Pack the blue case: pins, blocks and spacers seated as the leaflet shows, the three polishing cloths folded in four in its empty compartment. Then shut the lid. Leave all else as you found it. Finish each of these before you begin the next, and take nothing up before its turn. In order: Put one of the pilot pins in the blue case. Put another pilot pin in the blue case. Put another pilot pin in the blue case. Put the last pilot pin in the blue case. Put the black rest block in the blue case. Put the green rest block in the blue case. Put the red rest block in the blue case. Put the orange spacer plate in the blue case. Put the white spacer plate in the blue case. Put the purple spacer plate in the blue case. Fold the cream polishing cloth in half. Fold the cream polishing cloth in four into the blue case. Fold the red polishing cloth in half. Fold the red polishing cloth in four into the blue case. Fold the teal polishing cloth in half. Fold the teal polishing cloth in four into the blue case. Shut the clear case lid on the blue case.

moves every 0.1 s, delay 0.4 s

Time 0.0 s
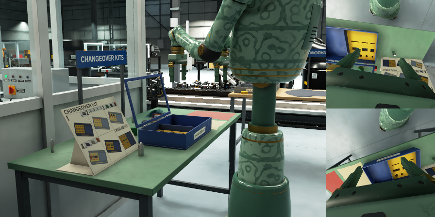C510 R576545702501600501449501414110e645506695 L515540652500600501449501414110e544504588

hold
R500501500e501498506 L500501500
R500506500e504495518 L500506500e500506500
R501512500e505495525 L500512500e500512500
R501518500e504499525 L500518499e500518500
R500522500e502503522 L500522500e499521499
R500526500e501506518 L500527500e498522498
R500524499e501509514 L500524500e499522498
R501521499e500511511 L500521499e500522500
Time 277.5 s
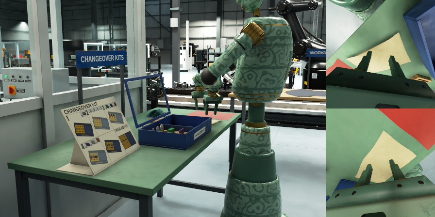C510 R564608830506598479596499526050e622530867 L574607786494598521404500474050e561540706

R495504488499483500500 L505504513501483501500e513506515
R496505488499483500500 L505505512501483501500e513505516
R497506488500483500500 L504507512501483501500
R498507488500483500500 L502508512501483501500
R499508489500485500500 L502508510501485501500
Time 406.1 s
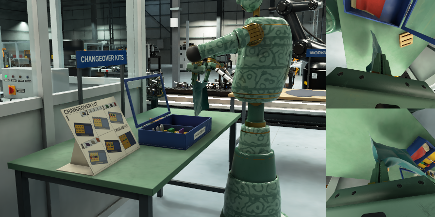C510 R573558848472594480530489405002e653497890 L546557787488596524410479537002e539508702

hold
hold
hold
hold
R505500498500500499500 L503501497499500500500
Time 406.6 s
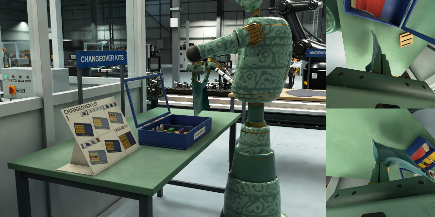C510 R573558848472594480530489405002e653497890 L546557787488596524410479537002e539508702

R509501496501499497500 L508502494498500500500
R514503494501499495500 L513503491497501499500
R518504492501500494500 L516504489497501498500
R522506490501500493500 L518506487496500498500
R525507490502499492500 L521508485496500498500
R525508490502499492500 L522509486496501498500
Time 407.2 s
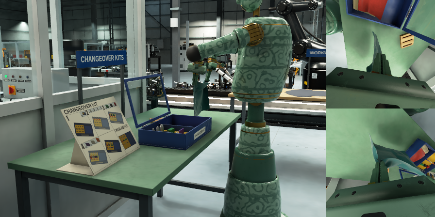C510 R575558847473594480530489405002e653497890 L547558785488597523409480537002e539508702

R524509490502500493500 L523510486496501497500
R523511490503500494500 L522512488496501496500
R520514492503500495500 L518514490497501496500
R506516498503500496500 L505516496498500496500
R492516505504500497500 L491516503499500496500
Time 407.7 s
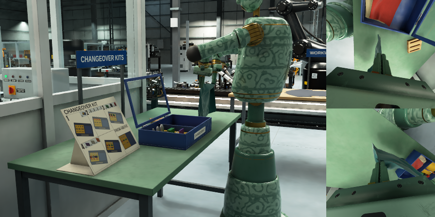C510 R587562842487598483529488405002e654497890 L558562778492598516409486540002e539508700

R482513509503500499500 L482513508499500497500
R478510510502500501500 L479510509
R478508510502500502500 L478508510500501499500
R478508510502500503500 L478508510
R477509510502501503500 L478509510500500500500
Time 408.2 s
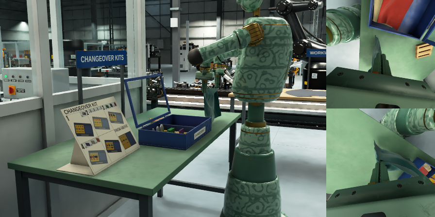C510 R591570841494599489528491404002e651501889 L561570776499599512409495541002e541512700

R477510510502501503500 L478511509
R478511510502500504500 L478511509
R479512510502500505500 L479511510
R479512510501500505500 L480512509
R479513509501500504500 L480513509501500502500
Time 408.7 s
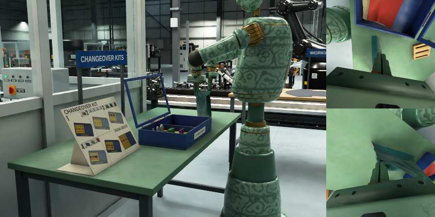C510 R579575846491599492527495404002e644506888 L549575781501599511409496541002e542514703

R480515509501500504500 L480514509
R481515509500500505500 L480515508501500502500
R481516508500500505500 L481516509501500503500
R482516508500500505500 L482517508502499503500
R484515507499500505500 L484516507502499503500
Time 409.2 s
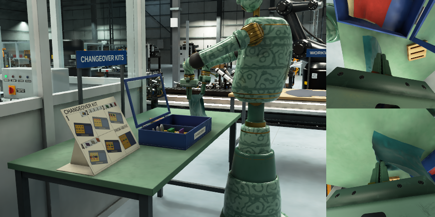C510 R567582851484599494528499404002e639511885 L538582786500599511409495541002e544517708

R486513506499500504500 L486513506
R490511504500500503500 L489510505501500502500
R493507504500501503500 L493507504501500502500
R496503502 L496504502
hold
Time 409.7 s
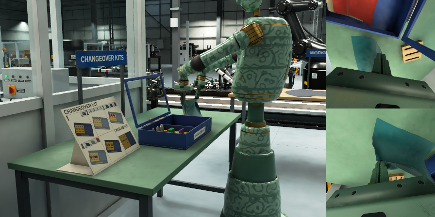C510 R557591856476597493528499404002e636516882 L528591791496599513409491540002e547521714

hold
hold
hold
R500502501 L502502500500498501500
R499506502500501501500 L504505500501496502500
R498510503500501503500 L506509500501494503500
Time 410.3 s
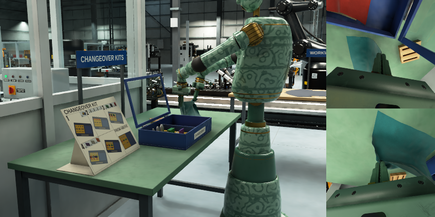C510 R555594857473596493527500404002e634518881 L525594792495599514409489540002e548522717

R498513504499502504500 L508512499501493503500
R502515502499503504500 L511514498502493504500
R506516501499503505500 L514514496502493504500
R510514498499503505500 L516512495502496504500
R514512496499502504500 L517511495501498504500
R515511495499502503500 L518511495501499504500
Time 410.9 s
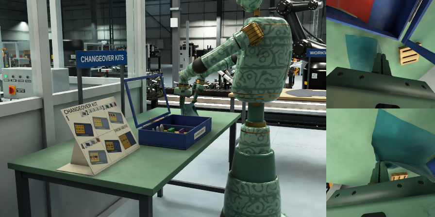C510 R554598858470595492525500403002e635520880 L527598792490598514406486532002e549524716

R515512495499502503500 L517511495501500504500
R515512495500502504500 L517512495501500504500
R515512495500502504500 L516512495501500504500
R515512495499502503500 L516513495501500504500
R514512495499501503500 L515513495501499503500
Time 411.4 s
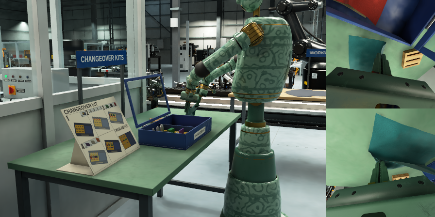C510 R559605857463593492520500402002e641523880 L536604790481597516406478525002e552530712

R514513496500501503500 L515515495501499503500
R514514496500501503500 L514515496501500503500
R513514496499501503500 L514515496501500503500
R512514496499501503500 L513515496501500503500
R512513496500501503500 L512515496501500503500
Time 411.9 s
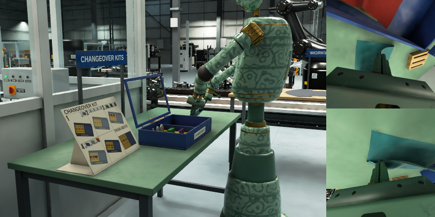C510 R567612855457590492517500401002e648525879 L544611787475595518407471524002e556535709

R510511496 L510513497501500502500
R508509497500500502500 L508510498501500502500
R505506499 L506507498
R503503500 L503503499
hold
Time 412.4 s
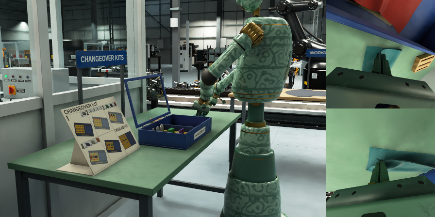C510 R574620853452588493516500401002e654529877 L551620785470593519409466523002e561540708

L500500500
hold
R500500499500500500540 L500500500500500500540
R500502500500500500540 L500500500500500500540
R500503500500500500540 L500499500500500500525
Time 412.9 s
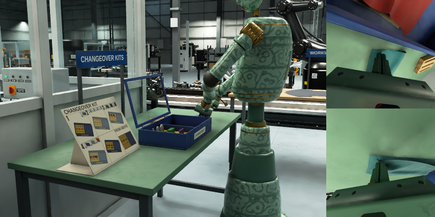C510 R576623852451587493516500401002e656530876 L554623785468593520409464523002e563542708

R500503500500500500512 L501499499
hold
L503499498
R501498500 L503498498
hold
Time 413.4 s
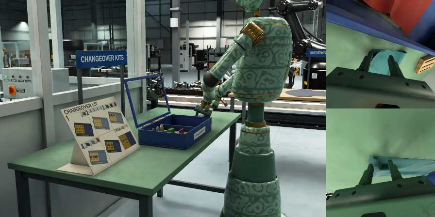C510 R576624852451587493516500401042e656531875 L554623785469593520409464523044e563542708

L501499500
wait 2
R500499499
R500498499500500500506 L501499500500500500506
R500492500500499500500 L501497500499500499500
R500484500500497499500 L502493499499500497500
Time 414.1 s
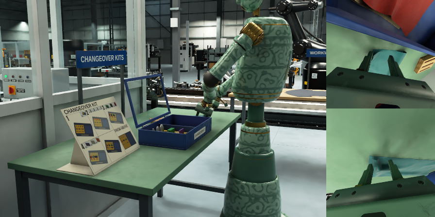C510 R576624852451587493516500401044e656531875 L554622784468593520409464523044e563542707

R499477500501494497500 L502488499499499496500
R496472499501490496500 L501485500499498494500
R494471499501486495500 L501481501500496493500
R493473499501484495500 L501479501500495493500
R492478498501483496500 L500479502500494494500
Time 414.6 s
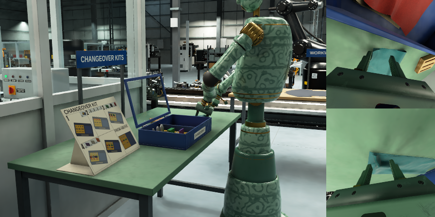C510 R576619852452587491519500402050e656528877 L555620784471594519408467523050e563542707

R492482498501482497500 L501480503501493494500
R492484498502482497500 L501481505501493495500
R492486498502483497500 L501483506501492496500
R491487497501483498500e485493502 L502485507501492496500
R491488497501483498500 L502485508502492496500
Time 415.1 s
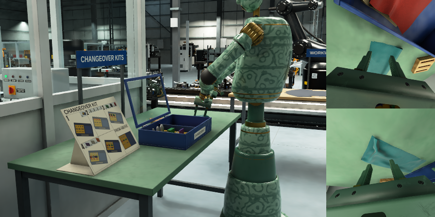C510 R573606852463591482544500410050e650518883 L556610785481597517404478515050e559539705

R491489498502482498500 L503486509502492497500
R491490497502482498500 L503487510502491498500
R491490497501483499500 L503488510501491498500
R491490497501483499500 L503489510502491498500
R491491497502483499500 L503489510502492498500
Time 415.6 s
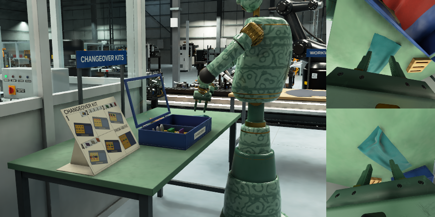C510 R568599850474593474571500429050e643514885 L556601788486597517401486500050e558537707

R491492497502483499500 L503489509502492498500
R491492495501483500500 L503490510502491499500e499496509
R491492495501483500500 L503491510502491499500e500497509
R491493495501483500500 L503492510502492499500
R491493494501483500500 L504492510502492499500
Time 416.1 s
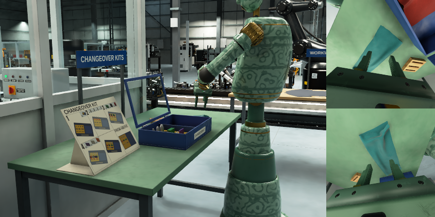C510 R563594849485594470590500456050e636513884 L558595794487597518402490484050e558537711

R491493494501483500500 L504492510502491499500
R490493494501482500500 L503492509502491499500
R491494493500482500500 L503493509503491500500
R491494493500483500500 L503494509503491500500
R491494493500483500500 L504494509502492500500
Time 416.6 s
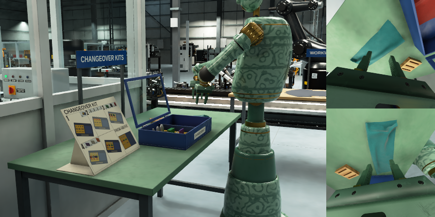C510 R559590846494595468599500483050e627514881 L559591799486597520405493469050e559536716

R490494492500483500500 L504494510502492500500
R490495492500483500500 L504494510503491500500
R491495492500483500500 L504494509503491500500
R491495492500483500500 L504495508502492500500
R491495491500483499500 L504495509502492500500
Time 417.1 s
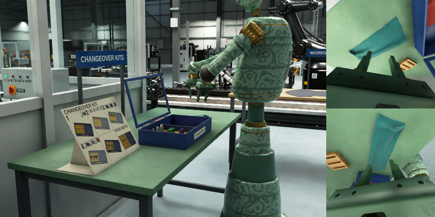C510 R553587842506595468598500519050e618514876 L561587804483596521412495453050e560536720

R490495491500483499500 L503495510503491501500
R490495492500483500500 L503496509503491501500
R492496492500484500500 L503496508502492501500
R493497493500486500500 L503496507502493501500
R494498494500489500500 L503497505502495501500
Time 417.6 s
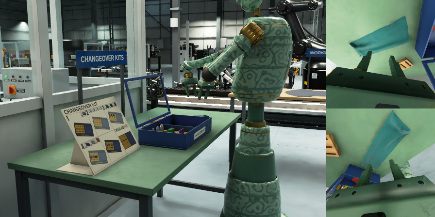C510 R548584838517594471587500549050e608514870 L563585810480595523421498439050e563537725

R496498496500493500500 L502498503501497500500
R498498497500496500500 L501499502500498500500
hold
hold
hold
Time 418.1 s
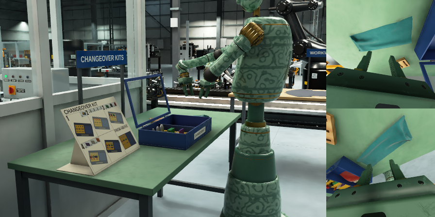C510 R544583834524594476572500570050e600514862 L564583813476594524429499429050e566537729

R500500500
R500504500e500506500 L500504499e498503499
R500511500e501516500 L500511499e497511500
R501519499e501526500 L500519500e498519500
R500525499e501531499 L500524500e499523500
R500527500e501531498 L501527500e500524500
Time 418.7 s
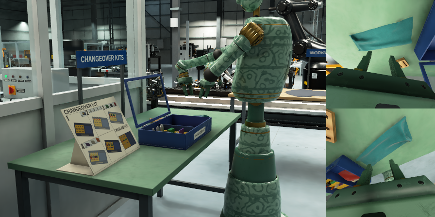C510 R543583834524594476570500571050e598514861 L564583814475594523430499428050e566537729

R501524500e501528499 L501524500e499523500
R501520500500500500500e500524501 L501520500e499522500
R500519500e500523502 L500518500e498522500
R500519500e500524502 L500519499e498523500
R500520500e500524502 L500520499e498523500
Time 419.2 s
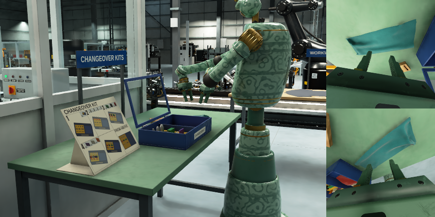C510 R543592834524594476570500571050e599527861 L564592814476594523430500428050e566547729

R501520499e500524503 L501520500e498522500
R501517499e500523504 L500517500e497522501
R500511500e500519505 L500511500e496520501
hold
hold
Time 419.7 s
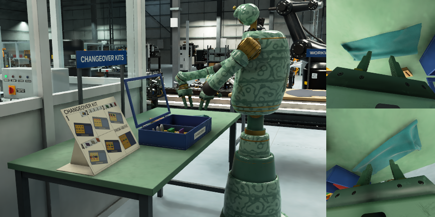C510 R543605834525594476570500571050e599540862 L564605813476594523430499428050e565559729

hold
hold
hold
hold
Re498493503
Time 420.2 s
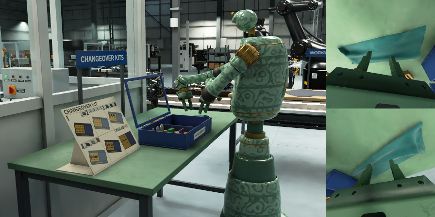C510 R543609834524594476570500571050e599547864 L564609814475594523430500428050e564566730

Re496485506
Re495481507
Re494481506
Re494481505
R501499501e495485504
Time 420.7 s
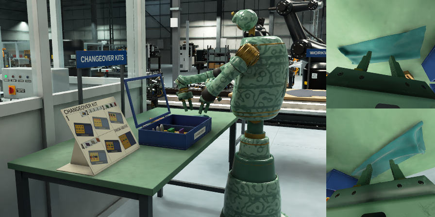C510 R543610834525594476570500571050e599546864 L564610814475594523430499428050e564566730

hold
hold
hold
Le495495500
Le487488502
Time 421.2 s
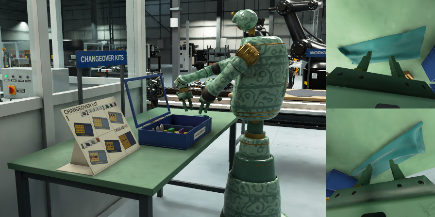C510 R543610834524594476570500571050e596536867 L564610813475594523430499428050e564566730

Le482482503
Le483481503
hold
hold
hold
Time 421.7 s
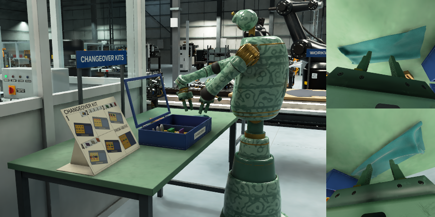C510 R544609834524594476570500571050e596536867 L565610814475594523430499428050e561564730

hold
R500501499500498500500 L500501501500498500500
R500501497500495499500 L501501503501495501500
R500502496499492499500 L502502505501492501500
R499503495499490499500 L502503506501490501500
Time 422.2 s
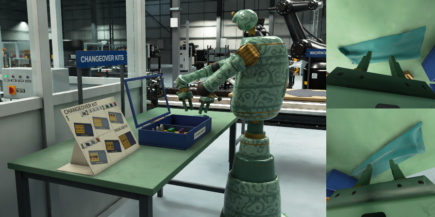C510 R543610834524594476570500571050e596536867 L565610814475594523430499428050e557559731

R500505494499488499500 L501504508502488502500
R501506493499485498500 L500505509502485502500
R502506493499484498500 L501506509501484502500e513500516
R503507493499484498500 L501507509501485503500
R504508494499486498500 L499507508501487503500
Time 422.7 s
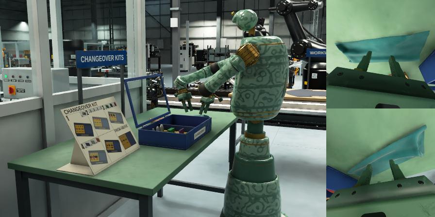C510 R543611832529593478560500580050e593537864 L565611816471593521440500420050e560560734

R504508495500489499500 L499507506501489502500
R503507496500492499500 L499507504501491501500
R502506497500494500500 L499506502501494501500
R501503498500496500500
hold
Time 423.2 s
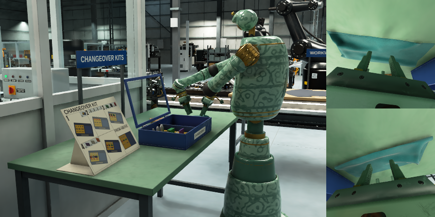C510 R545615829537592485536500593050e589540857 L564615821463592514464499407050e567561742

L501500500500500500500
hold
hold
R501501500 L500500499
R500504500 L500503499
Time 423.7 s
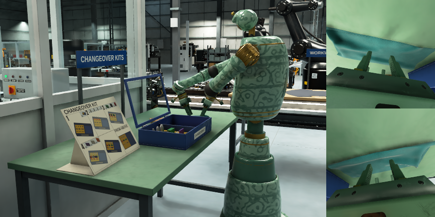C510 R545617828539591489528500596050e588542854 L564617822461591512471500404050e570561744

R500508500 L500507499
R500511500 L501510500
R500512501 L501510500
R500510500 L500509499
R500508500 L500508499
